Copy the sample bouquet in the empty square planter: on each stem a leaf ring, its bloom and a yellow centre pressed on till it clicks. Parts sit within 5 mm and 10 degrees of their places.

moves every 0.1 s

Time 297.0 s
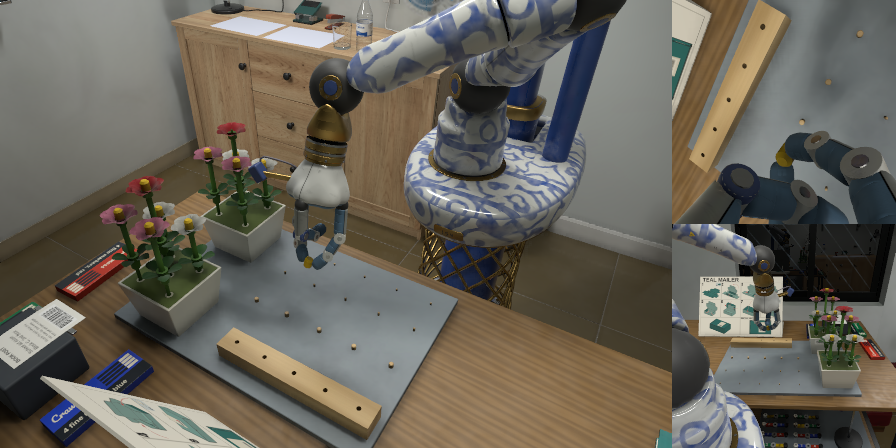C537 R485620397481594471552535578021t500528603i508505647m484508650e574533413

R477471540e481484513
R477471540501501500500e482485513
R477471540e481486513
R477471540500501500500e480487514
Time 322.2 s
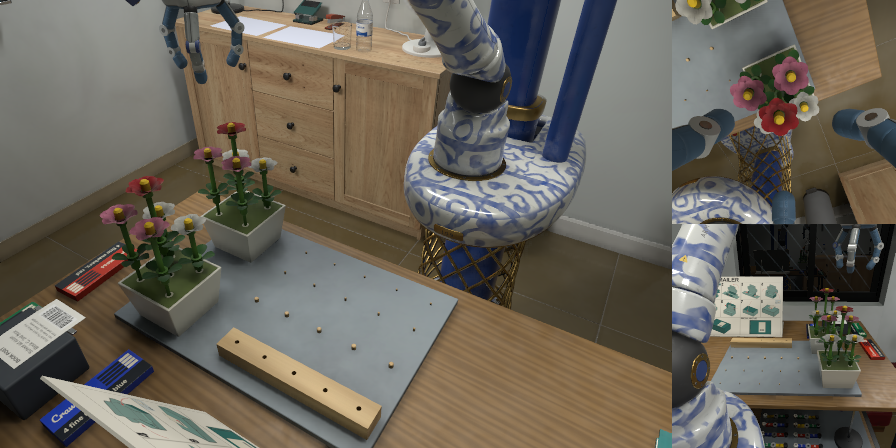C537 R446566447500600501492499600075t500454647i539523647m461522646e524525439

hold
hold
hold
hold
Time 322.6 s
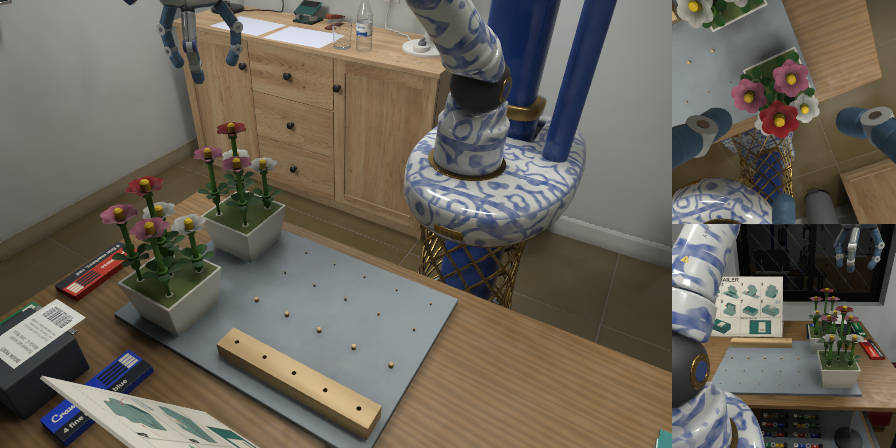C537 R445566447500600500493500600080t500452647i542524647m458524646e523526439

hold
hold
hold
hold
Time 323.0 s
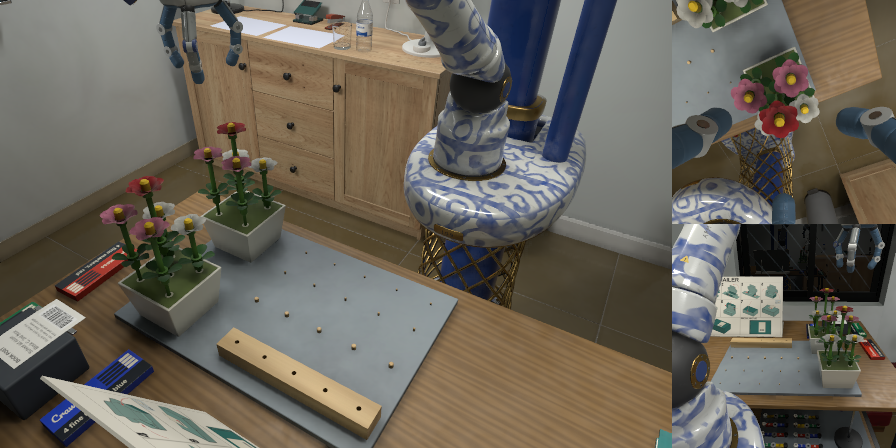C537 R445566447500600500493500600080t500452647i542524647m458524646e523526439

hold
hold
hold
hold
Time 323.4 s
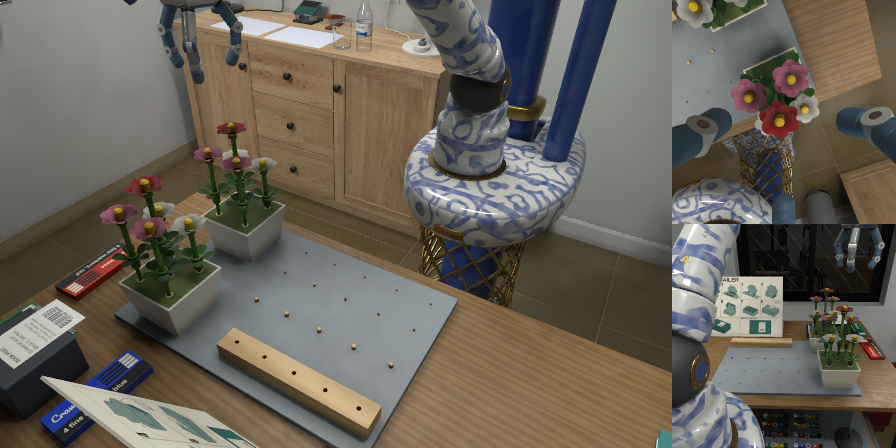C537 R445566447500600500493500600080t500452647i542524647m458524646e523526439

done
